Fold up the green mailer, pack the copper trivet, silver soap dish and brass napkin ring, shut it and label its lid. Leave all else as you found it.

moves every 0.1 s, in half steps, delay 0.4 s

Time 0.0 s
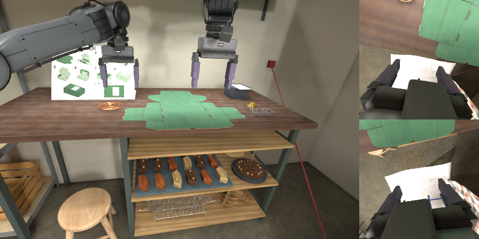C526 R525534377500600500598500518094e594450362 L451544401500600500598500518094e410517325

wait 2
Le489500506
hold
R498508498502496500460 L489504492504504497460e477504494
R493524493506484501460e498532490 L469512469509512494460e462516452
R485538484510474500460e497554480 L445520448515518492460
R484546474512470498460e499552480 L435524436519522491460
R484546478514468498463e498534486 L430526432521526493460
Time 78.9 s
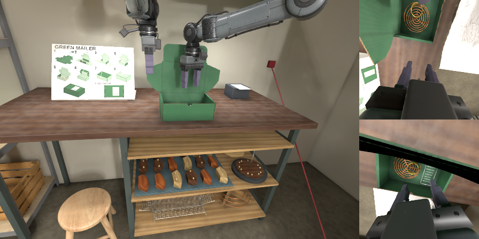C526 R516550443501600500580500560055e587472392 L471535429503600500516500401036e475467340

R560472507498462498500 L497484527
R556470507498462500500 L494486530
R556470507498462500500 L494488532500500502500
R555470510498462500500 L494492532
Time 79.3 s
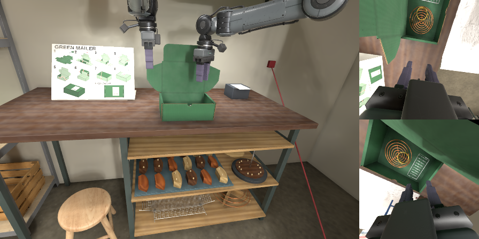C526 R529543445502600500559498580036e597473388 L471531435504600500515500401036e479469346

R550470515498462500500 L494494532498500502500
R538468527498462502500 L494496532499498504500
R526468542498462502500 L494500532
R508476551498462502500 L494500532501500504500
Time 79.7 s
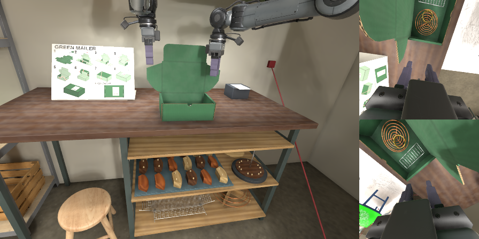C526 R542536446503600499533500594036e600472380 L470528442504600500515500401036e479470353

R496484562500466502500 L496502531
R488494574500476502500 L494502530500498502500
R488502576500486500500 L497502527
R491502551
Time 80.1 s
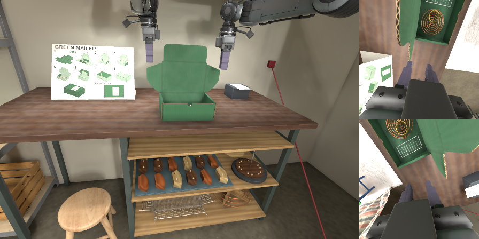C526 R551530452501600499504501600036e594472376 L468527449502600499516499401036e476472360

R497500517500498500500 L499500504
hold
L500500500
R500504500502500500488 L502504500500500500488
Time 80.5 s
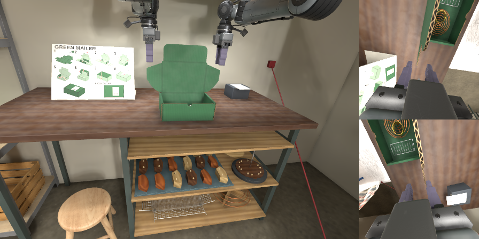C526 R549528467500600499485501599036e586472388 L467528455500600500516500401036e473473366

R500524498 L499524496500498500500
R499542496502500500480 L498544492500496500480
R501542496 L499544494
R502534498 L499534496
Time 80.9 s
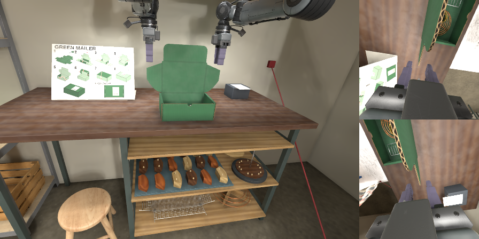C526 R549528469500600498484502599036e585472390 L467528456500600500516500401036e473473366

R500524500 L500524500
R500518500 L500518500
R500510500 L500510500
hold
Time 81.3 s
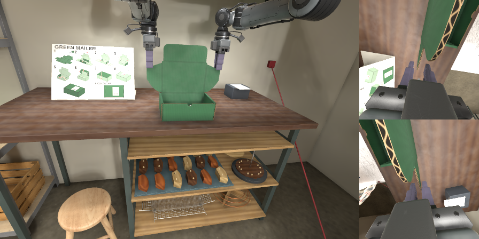C526 R549535469501600500484500599016e591473392 L467535455500600500518500402020e471473366

hold
R500500500500500500484 L500500500500500500484
R500500500 L500500500
hold
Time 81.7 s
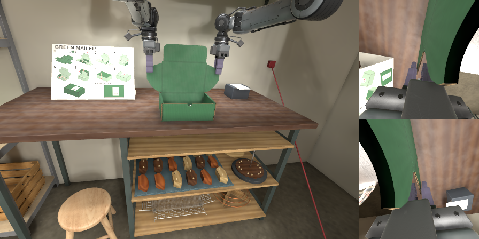C526 R549539469501600500484500599016e593473393 L467539455500600500518500402016e470473366

hold
hold
hold
hold
hold
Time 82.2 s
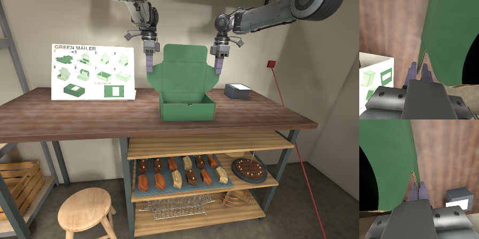C526 R549539469501600500484500599006e593473393 L467539455500600500518500402010e470473366

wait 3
R500498492500516500500 L502500491500484500500
R501498484500534500500 L505500485500468500500
R499504476500538500500 L506502480500462500500
R495502476500538500500 L506502480500462500500
R494504479500538500500 L509500482500462500500
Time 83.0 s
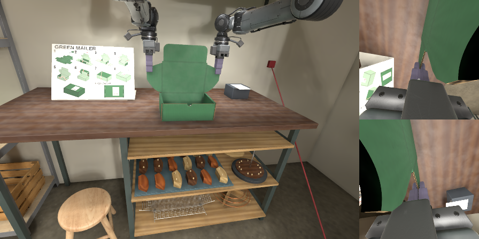C526 R549539469501600500484500599005e593473393 L467539455500600500518500402002e470473366

R494502479500540500500 L511500482500462500500
R492502479500540500500 L513500483500462500500
R492502479500538500500 L513500485500460500500
R490502480498538500500 L514500487498462500500
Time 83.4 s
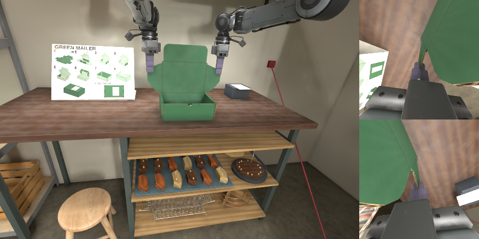C526 R549539465500600500510500599002e594473389 L468539451500600500543500410002e470472361

R490502480498538500500 L516500489498462500500
R488502482500538500500 L516500489500462500500
R486502482500538500500 L518502488500462500500
R486502482500538500500 L519500490500462500500
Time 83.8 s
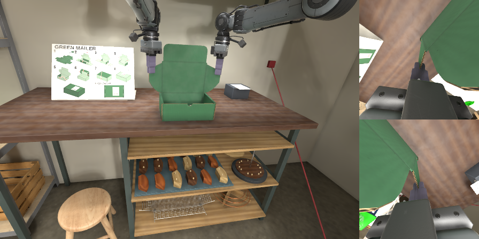C526 R548539461500600501539499592002e596473385 L470539447500600501567501426002e470472357

R485502485500538500500 L519500492498462498500
R483502485498538500500 L519500492498464498500
R483502487498538500500 L519500494500464500500
R481502487500538500500 L520500496500462500500
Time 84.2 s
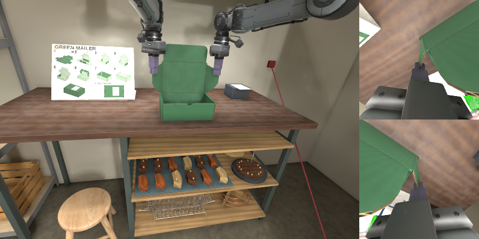C526 R546539457500600501564499577002e597472383 L474539445500600501586501448002e470471355

R482502489500538500500 L520500496500462498500
R482502491500538500500 L520500498500464498500
R480502492500538500500 L520500500500464500500
R480502494498538500500 L521500502500462500500
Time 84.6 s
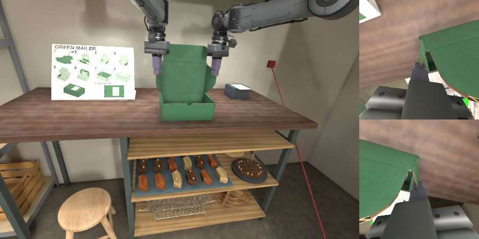C526 R543539454500600501583500555002e597472383 L478539443500600501597501475002e469471354

R482504493500536502500 L518502501502464500500
R489510486513524504500 L515508491512476500500
R497516476525512503500 L512516477525488501500e523488441
R502522467532506506500 L510522468531496504500e531478419
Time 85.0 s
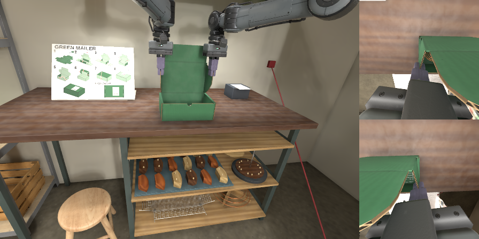C526 R539539452500600501596499529002e597472384 L482539443499600501600501503002e469471355

R504526467536502505500 L508526466536500505500e532470412
R504530469536500505500 L506528468536500505500
R505532473538498505500 L505530473536500505500
R504534477538498505500 L504532477536502505500
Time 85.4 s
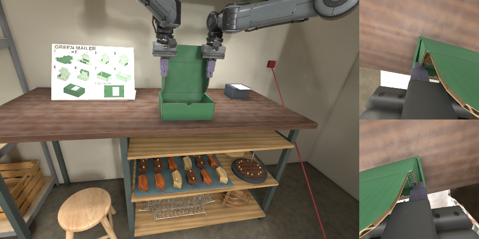C526 R536541448498599514600501509002e607471384 L485542440497599514597499523002e472469345

R502534481536500505500 L504532479536502505500
R503530483531500504500 L503528483531500504500
R502524487525500503500 L504522487525500503500
R500522492521502502500 L502520489519502502500
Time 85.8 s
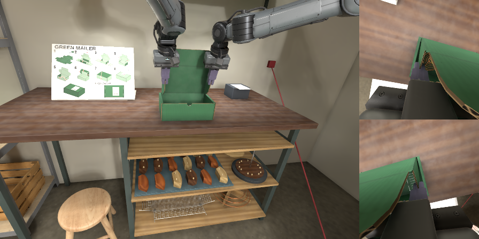C526 R537547443494592538600503509002e617469389 L486547434493592538597498523002e475464332

R501518494517502503500 L503516493517502503514
R500510498511500502500 L501508496
R500504500 L502502498502500500500
hold
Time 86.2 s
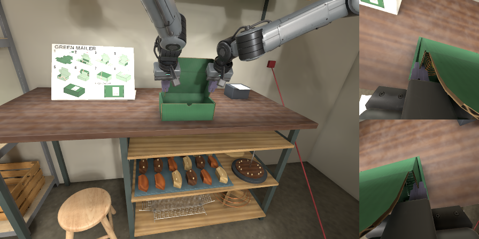C526 R538553439490580559599504511002e615470388 L487553431490580559597496522002e474460326

hold
hold
L500500500502500500500
L498504502515502505500
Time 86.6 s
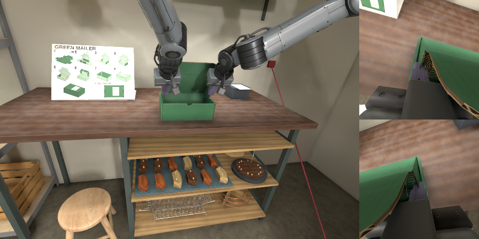C526 R538555438489575565599505511002e613470386 L487555430489575565598496521002e474460325

L497508505529506511500
L495508505535506512500
L493506505535506512500
L495506505537504511500
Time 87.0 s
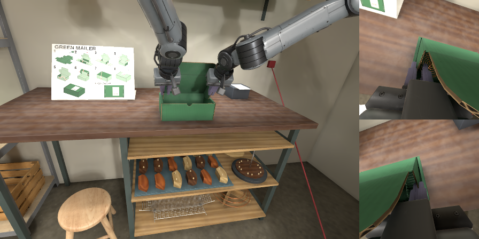C526 R538555438489575565599505511002e613470386 L487555430489575566598496521016e474460325

L495506505536504509500
L497506505536502507500
L497506507538500507500
L501506506538500507500
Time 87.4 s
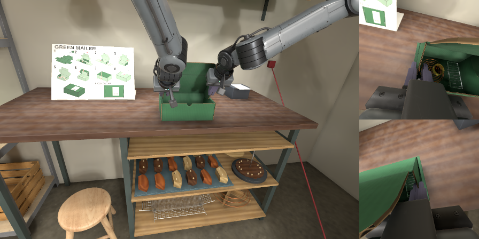C526 R538555438489575565599505511002e613470386 L486557431487556582599499516016e474461328

L501506504534500506500
L500502502521500502500
hold
hold
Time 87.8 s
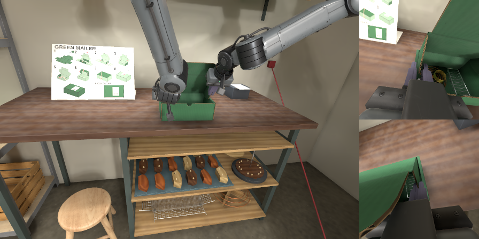C526 R538555438489575565599505511002e612470386 L485558432485530594599501515016e479466337

L502502498500500500484
hold
L500500500
hold
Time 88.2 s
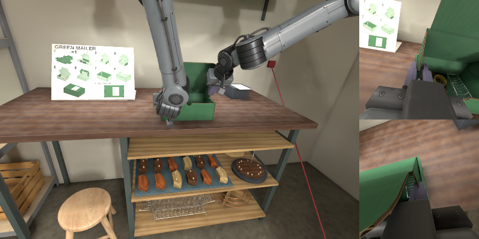C526 R538555438490575565599504511002e612470386 L485559433485513598599501515016e484469348

hold
hold
hold
hold
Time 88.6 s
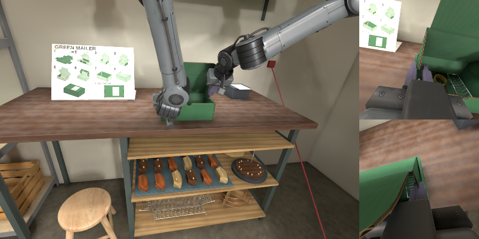C526 R538555438490575565599505511002e612470386 L485559432485513598599501515016e484469349

R500500500500500500520
hold
hold
hold
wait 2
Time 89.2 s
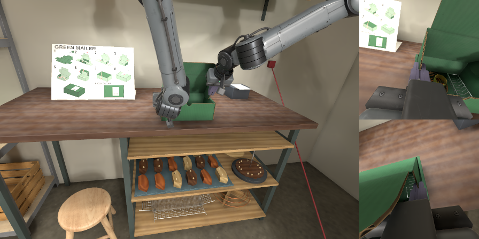C526 R538555438490575565599504511002e612470386 L485559432485514598599501515005e484469349

R508484488500498498500
R520456468499492494500
R533448461495482487500
R538460476494476481500
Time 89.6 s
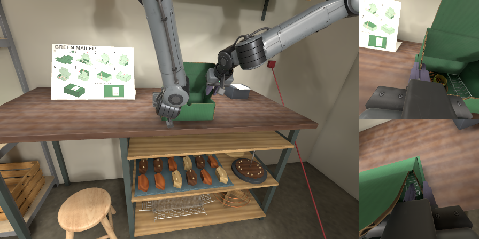C526 R538555438490575565599505511022e612470386 L485559432485514598599501515005e484469349

R542472494492472479500
R543476502492470479500
R540474507490470480540
R532470508490470480540
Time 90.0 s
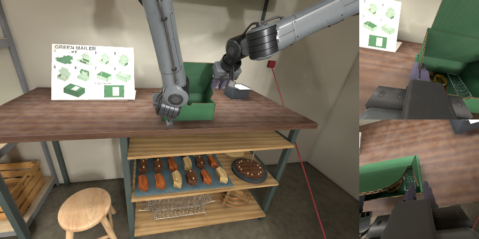C526 R543547432489578562598498520022e619468385 L485559432485513598599501515005e484469349

R522464510490470480540
R510458510488470480540e530480539
R500456512486468482540
R497456515486468482540
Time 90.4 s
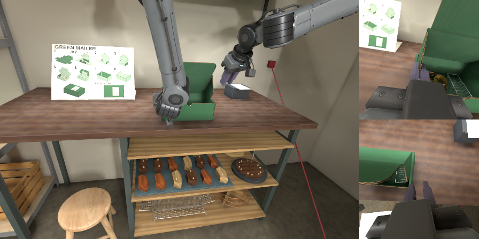C526 R552541432489583554590485542022e632463390 L485559432485513598599501515005e484469349

R490458512487470484534
R482460512487470486500
R478464512485468487500
R474468513485466487500
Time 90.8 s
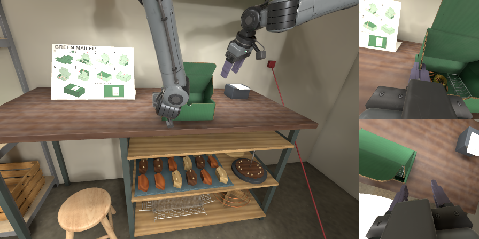C526 R553531435490590542571477566069e640457399 L485559432485513598599501515005e484469349

R472476512485466487500
R466484513486468489500
R464492513486468489500
R462494513488466490500
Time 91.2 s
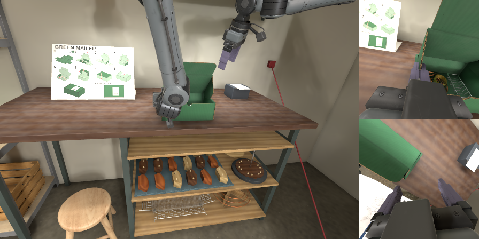C526 R549522438491595529550479584094e638459393 L485559432485513598599501515005e484469349

R460498514488466490500
R460500514486466490500
R460500514486466492500
R461500512488466492500
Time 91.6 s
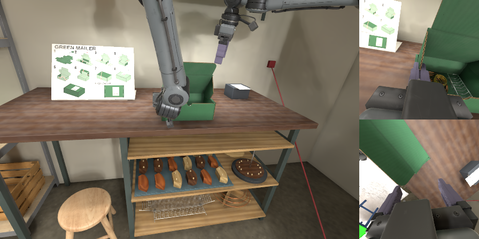C526 R542520440493598518529484594094e624466383 L485559432485513598599501515005e484469349

R453502511490468492500
R435504511491472494500
R428508508493482497500
R437510502498492498500
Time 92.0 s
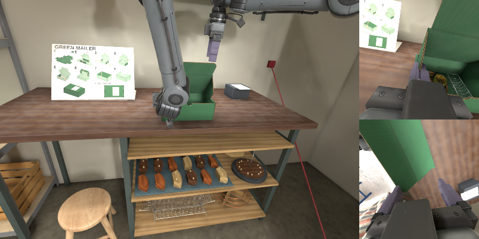C526 R533520443496600507502493600094e606471381 L485559432485513598599501515005e484469349

R461510499
R484504499
hold
hold
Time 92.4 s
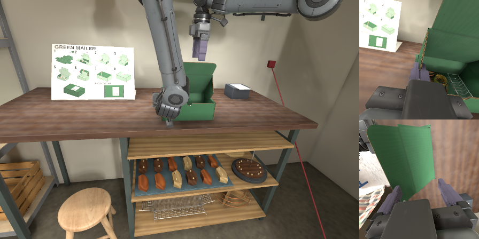C526 R519521445500600500484500599094e592473388 L485559432485513598599501515005e484469349

hold
R504514491498502500500
R506526480
R507530472
R507532472500500502500
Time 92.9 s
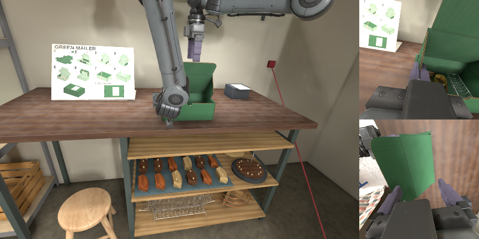C526 R516522445500600501484499599094e589472391 L485559432485513598599501515005e484469349

R505538475
R504542479
R502546487
R501548494502500500486
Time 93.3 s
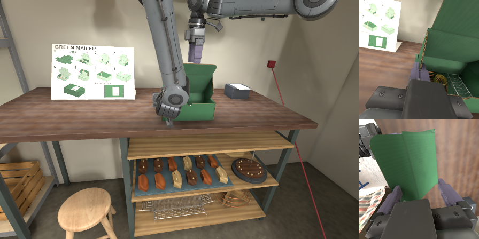C526 R517526441500600500485500599094e591473389 L485559432485513598599501515005e484469349

R500542498504500499500
R498536500506500501480
R498532502509500502500
R500528508511500502480
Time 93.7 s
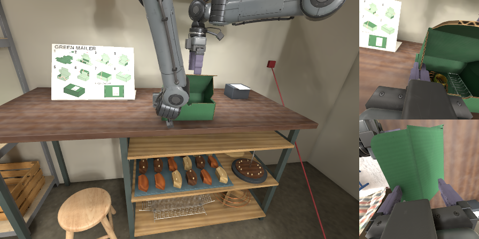C526 R517535437500600499485501599094e593473387 L485559432485513598599501515006e484469349

R498524513515500501500
R498524513519502502491
R500520512523502504500e530496539
R502518510525500503500e529492545
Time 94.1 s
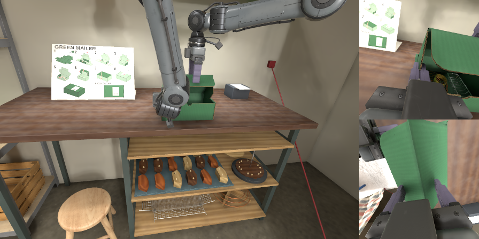C526 R517543437499600504485496599068e595472391 L485559432485514598599501515005e484469349

R500516510525500503500e525490556
R500514512525500505490e517488558
R502510508515500503490
R504508499 L500498500500500500511
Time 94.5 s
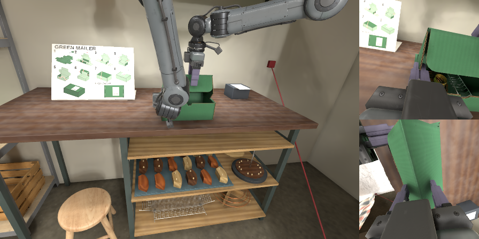C526 R516546439497599517485483597056e600472398 L485559432485513598599501515005e484469349

hold
hold
hold
hold
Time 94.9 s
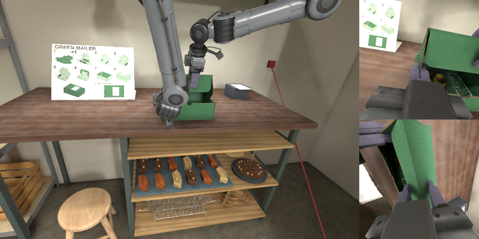C526 R516547441494594533486466593047e604470409 L485559432485513598599501515005e484469349

hold
L502502491
L508500456
L506500426498502500500
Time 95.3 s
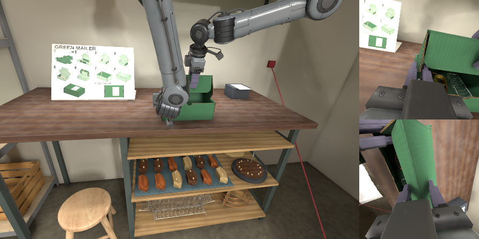C526 R516547441494594533486467593047e604470408 L485559433485513598599501515016e484469349

L480502451494514499500
L454500505489526496500
L458502547485532499500
L485506560484532499500
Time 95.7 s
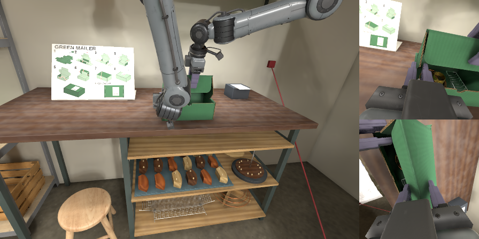C526 R516548441494594533486467593047e604470408 L486559424485514598599501515016e484467344

L501514547488524500500
L501520518494512501500
L502516502496504501500
hold
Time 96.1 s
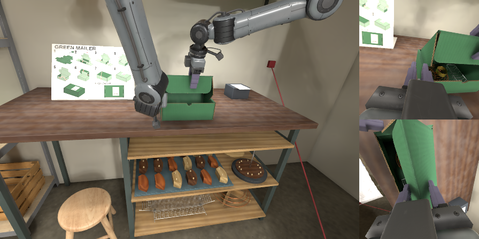C526 R516548441494594533486467593046e604470408 L480560430507524597600500493016e464467339

hold
R501514494515500501500
R501524485527502505500
R503530485532502506500 L500508500
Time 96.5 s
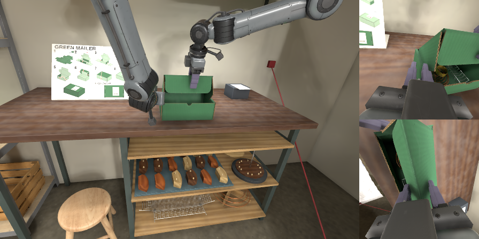C526 R516548441494594532486467593046e604470408 L480561433512526596599500487016e461467341

R503530485531500504500
R504530489531500504500
R502528491527500503500
R502518491502500500500
